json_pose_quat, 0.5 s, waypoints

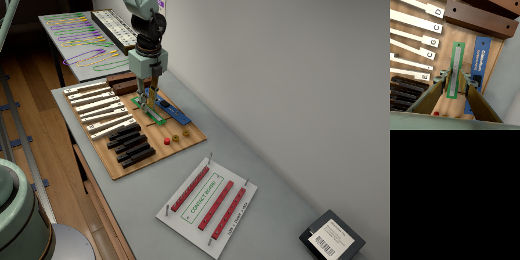R 634 99 43, 0 0 -100, 100 3 0, 26. Base. Camera 142 -604 732, 55 48 -69, 74 -66 13
{"arm": {"position": [0.634, 0.099, 0.043], "rotation": [0.002, -0.696, -0.718, -0.001], "gripper": 0.026}, "base": [0.000, 0.000, 0.000]}

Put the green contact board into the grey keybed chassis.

{"arm": {"position": [0.634, 0.099, 0.039]}}
